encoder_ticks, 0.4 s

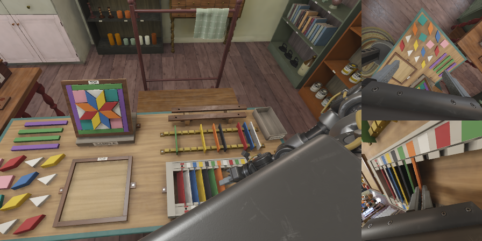R joints 41 67 -122 111 11 -9 -57, 261 -287 43, 22 52 -82, -31 -76 -57, 5. L joints 117 32 -136 50 -82 36 -162, 641 517 432, -1 -1 -100, 99 12 -2, 110. Torso joints 911. Camera 142 5 802, 52 -30 -80, -46 -89 3
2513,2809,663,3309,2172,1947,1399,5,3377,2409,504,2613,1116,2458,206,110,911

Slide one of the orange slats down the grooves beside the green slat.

2508,2801,665,3301,2175,1945,1400,0,3373,2409,506,2612,1119,2456,211,110,911
